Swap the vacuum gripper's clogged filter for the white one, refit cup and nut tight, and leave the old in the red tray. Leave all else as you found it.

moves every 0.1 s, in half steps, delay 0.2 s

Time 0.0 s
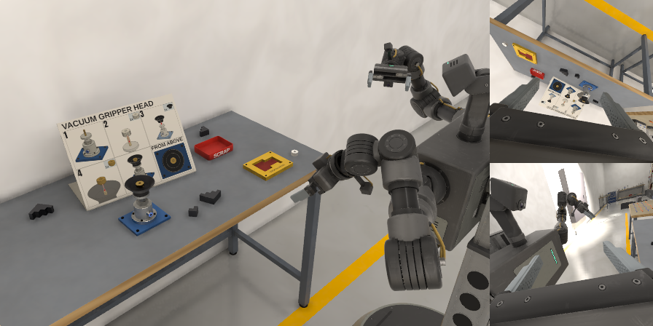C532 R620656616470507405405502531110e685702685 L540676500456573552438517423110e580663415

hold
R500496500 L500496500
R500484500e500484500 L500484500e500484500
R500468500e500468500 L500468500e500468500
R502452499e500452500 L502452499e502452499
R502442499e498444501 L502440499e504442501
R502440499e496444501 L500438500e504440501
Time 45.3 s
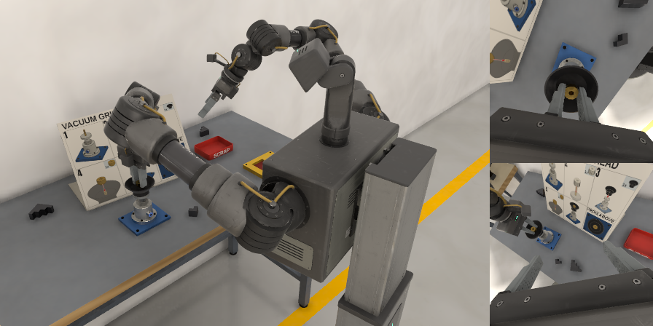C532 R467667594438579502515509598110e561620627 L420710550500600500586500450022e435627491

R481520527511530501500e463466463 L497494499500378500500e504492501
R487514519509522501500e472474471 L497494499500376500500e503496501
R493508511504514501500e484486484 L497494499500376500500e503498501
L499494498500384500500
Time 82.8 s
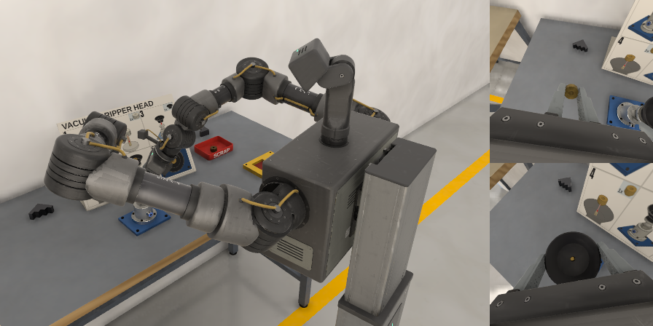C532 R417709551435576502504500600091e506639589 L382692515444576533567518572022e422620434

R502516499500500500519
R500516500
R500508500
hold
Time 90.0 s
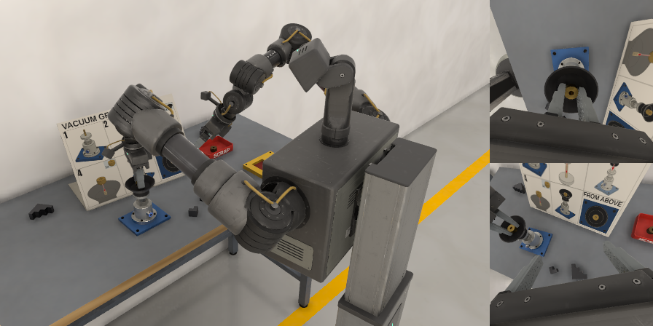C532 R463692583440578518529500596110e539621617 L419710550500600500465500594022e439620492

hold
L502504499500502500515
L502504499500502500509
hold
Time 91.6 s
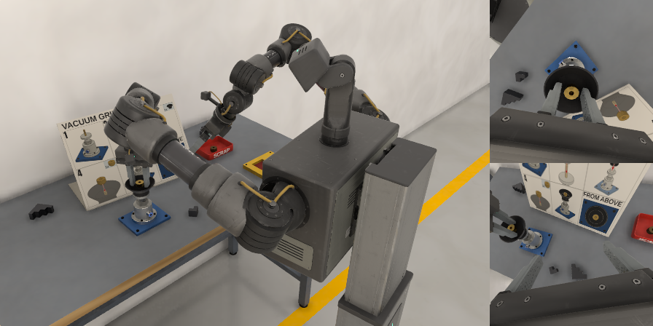C532 R463692584440578518529500596110e539621617 L420711550500600500400500509035e435627492

L500498500500372500500e500500500
L500502500500370500500e500500500
L500500500500372500500e500500500
L500500500500372500500e500500500
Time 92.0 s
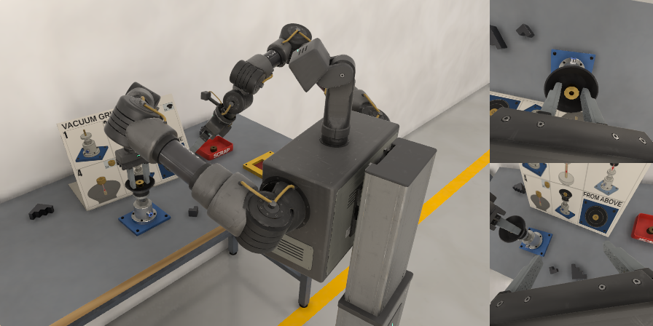C532 R463692584440578518529500596110e539621617 L420711550500600500427500432035e435627492

L499500498500372500500e500500500
L500498500500372500500e500502500
L500498500500370500500e500500500
L500500500500372500500e503496501
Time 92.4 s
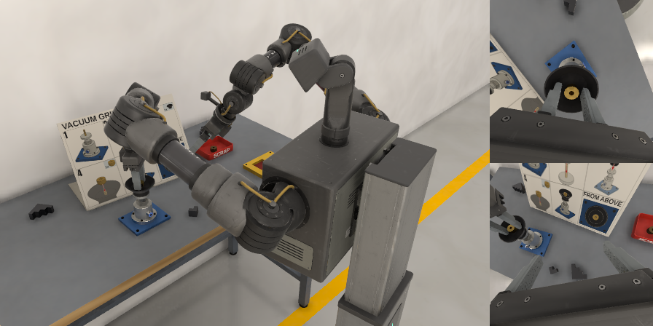C532 R463692584440578518529500596110e539621617 L419711550500600500501500400035e435627492

L499500498500370500500
L502500499500372500500e500502500
L500500500500372500500e502498499
L500498500500370500500e504492501
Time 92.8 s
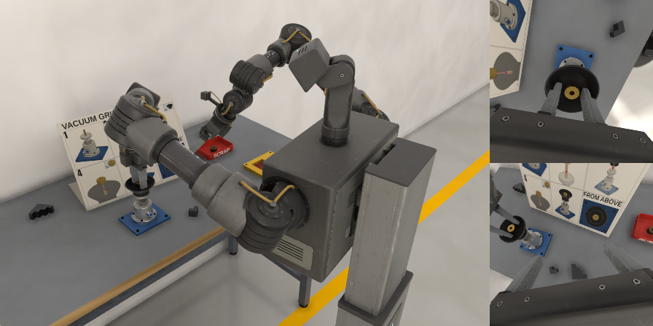C532 R463692584440578518529500596110e539621617 L419711550500600500576500435035e435627492

L500498500500370500500e502496499
L502500499500370500500e500500500
L500500500500372500500e497506499
L500500500500378500500
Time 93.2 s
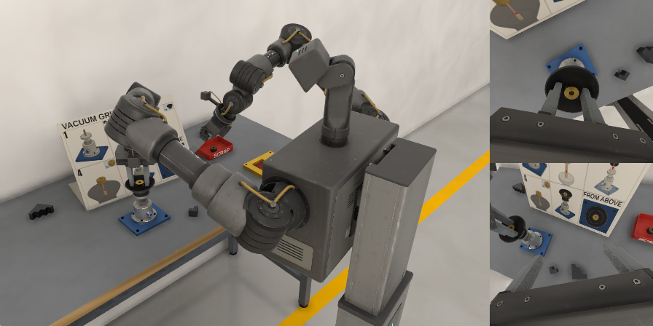C532 R463692584440578518529500596110e539621617 L419710550500600500599500512035e435626492

L500500500502404499500e495508497
L499500498500440500500
L499500498500472500500e504490499
hold
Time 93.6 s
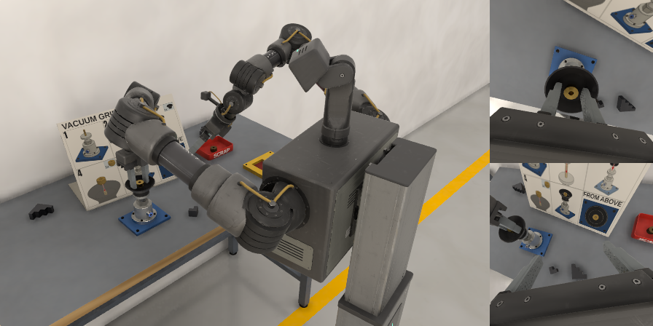C532 R463692584440578518529500596110e539621617 L419711550500600500563500578035e435628492

hold
L500500500500500500478
hold
hold
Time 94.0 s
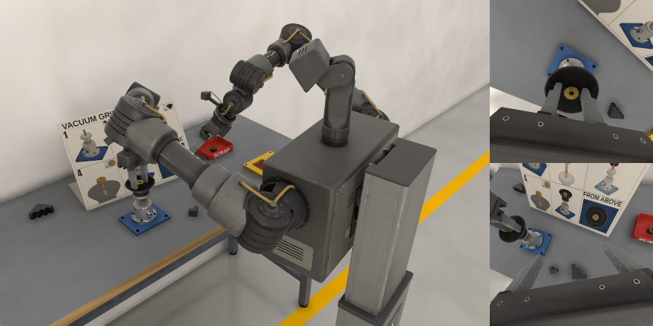C532 R463692584440578518529500596110e539621617 L419711550500600500553500585035e435627492

hold
hold
hold
hold
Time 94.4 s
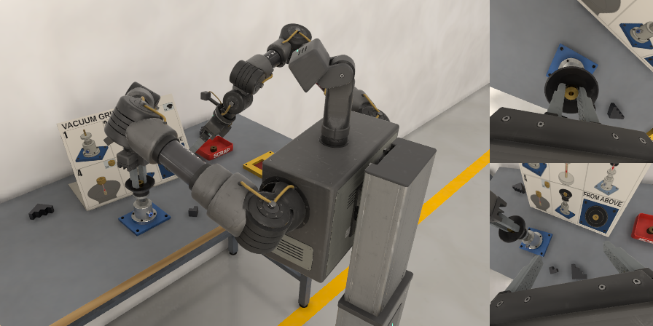C532 R463692584440578518529500596110e539621617 L419711550500600500553500585022e435627492

hold
L502500499500548500500
L502500499500594500500
L502500499500626500500
L499500498500628500500e515470501
L499500498500628500500e511478503
L499500498500630500500e507488502
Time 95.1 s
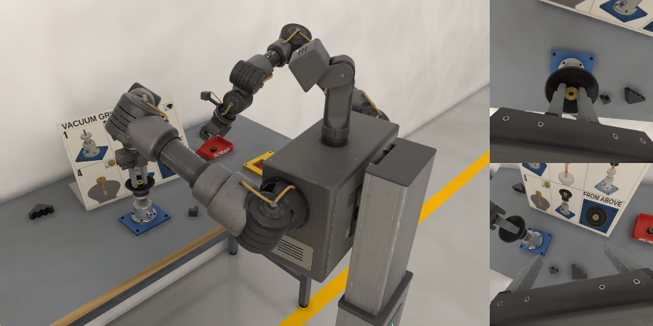C532 R463692584440578518529500596110e539621617 L419711550500600500586500551022e436625492

L499500498500628500500e502496499
L499500498500628500500e500500500
L499500498500628500500e498502501
L497500499500628500500e498504501
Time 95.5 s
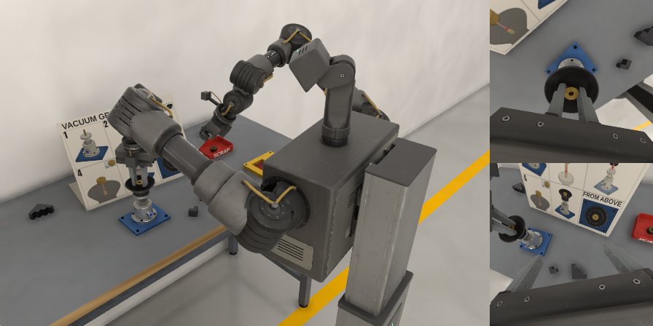C532 R463692584440578518529500596110e539621617 L420711550500600500596500470022e438622492

L497500499501628502500e500500500
L497500499501630502500e500500500
L497500499501630502500e500500500
L497500499500628500500e498502501
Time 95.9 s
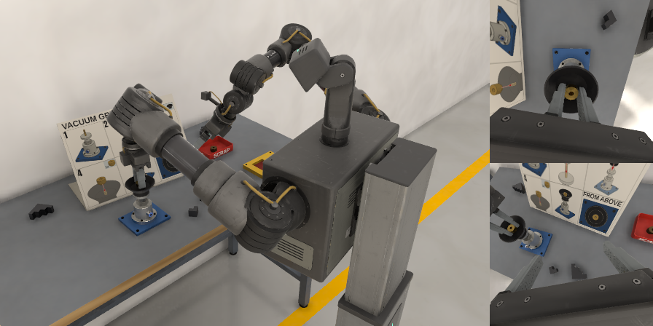C532 R463692584440578518529500596110e539621617 L420711550500600500543500410022e438622492

L497500499500628500500e500500500
L498500501501630502500e500498500
L498500501501628502500e502498499
L498500501500628500500e503498501
